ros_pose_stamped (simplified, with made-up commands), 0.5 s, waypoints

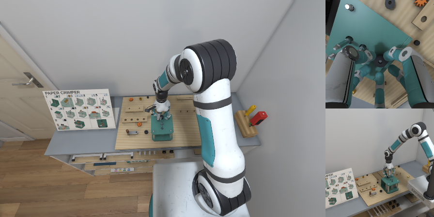R 505 168 161, -7 0 -100, 93 -37 -7, 35, tips 0 -26 146, 24 -8 146, 15 20 146, -15 21 146, -25 -8 146. Base. Camera 16 185 905, 59 -3 -81, -5 -100 0
pose: {position: {x: 0.5055, y: 0.1683, z: 0.1605}, orientation: {x: -0.827, y: -0.561, z: 0.028, w: 0.020}}
gripper: {position: 0.0349}
thumb: {thumb_x: 0.0000, thumb_y: -0.0257, thumb_z: 0.1458}
index: {index_x: 0.0239, index_y: -0.0079, index_z: 0.1460}
middle: {middle_x: 0.0145, middle_y: 0.0204, middle_z: 0.1458}
ring: {ring_x: -0.0151, ring_y: 0.0207, ring_z: 0.1461}
little: {little_x: -0.0248, little_y: -0.0081, little_z: 0.1463}
base: {forward: 0.0000, left: 0.0000, turn_left: 0.000}

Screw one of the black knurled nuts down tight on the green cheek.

pose: {position: {x: 0.5059, y: 0.1684, z: 0.1604}, orientation: {x: -0.436, y: -0.899, z: 0.014, w: 0.031}}
gripper: {position: 0.0364}
thumb: {thumb_x: 0.0000, thumb_y: -0.0261, thumb_z: 0.1468}
index: {index_x: 0.0241, index_y: -0.0080, index_z: 0.1460}
middle: {middle_x: 0.0158, middle_y: 0.0214, middle_z: 0.1465}
ring: {ring_x: -0.0153, ring_y: 0.0211, ring_z: 0.1461}
little: {little_x: -0.0245, little_y: -0.0078, little_z: 0.1462}
base: {forward: 0.0001, left: 0.0000, turn_left: 0.000}
